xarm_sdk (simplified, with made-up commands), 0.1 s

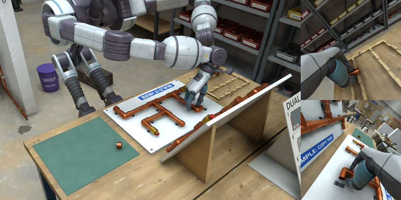R 821 100 835, 1 -1 -100, -8 -100 0, 21, tips 22 29 153, 22 87 154, 9 54 91. L 649 468 830, 0 0 -100, 6 -100 0, 6, tips 21 -39 153, 24 -75 155, 9 -55 79. Base. Camera 1481 -783 1607, -61 55 -57, 65 76 4
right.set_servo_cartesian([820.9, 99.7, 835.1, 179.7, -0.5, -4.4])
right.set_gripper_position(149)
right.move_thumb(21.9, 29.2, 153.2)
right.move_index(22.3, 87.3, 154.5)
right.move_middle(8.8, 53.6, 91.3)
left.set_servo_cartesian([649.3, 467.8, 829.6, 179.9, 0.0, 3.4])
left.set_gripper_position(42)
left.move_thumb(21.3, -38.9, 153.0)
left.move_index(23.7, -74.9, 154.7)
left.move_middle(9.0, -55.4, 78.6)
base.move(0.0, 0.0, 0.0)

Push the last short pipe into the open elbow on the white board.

right.set_servo_cartesian([820.9, 99.6, 837.1, 179.7, -0.5, -4.4])
right.move_thumb(22.3, 28.9, 153.2)
right.move_index(22.2, 86.5, 154.4)
right.move_middle(8.8, 54.5, 92.6)
left.set_servo_cartesian([649.3, 467.8, 831.6, 179.9, 0.0, 3.4])
left.set_gripper_position(0)
left.move_thumb(23.0, -55.3, 148.3)
left.move_index(26.6, -58.4, 149.3)
left.move_middle(9.0, -54.6, 79.1)
base.move(0.0, 0.2, 0.0)
